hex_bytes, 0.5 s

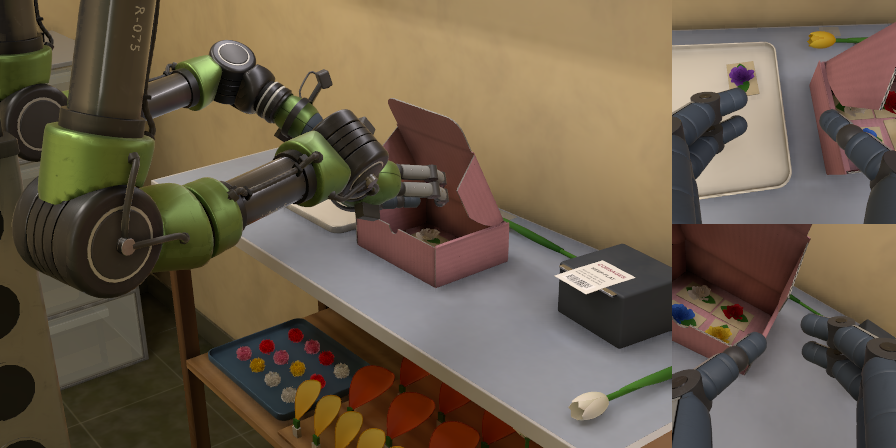R 94 498 1233, 68 42 60, 73 -46 -50, 26, tips 0 -22 145, 12 21 147, -12 21 146. L 3 528 1493, 70 64 31, 41 0 -91, 54, tips 0 36 145, 12 -35 147, -12 -36 147. Base. Camera 651, -2 40 92, 100 4 0

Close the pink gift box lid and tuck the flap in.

B6C7D37A98556F6232CBC800800800800800800800800800AEF975B196AA37271B910800800800800800800800800800800800800
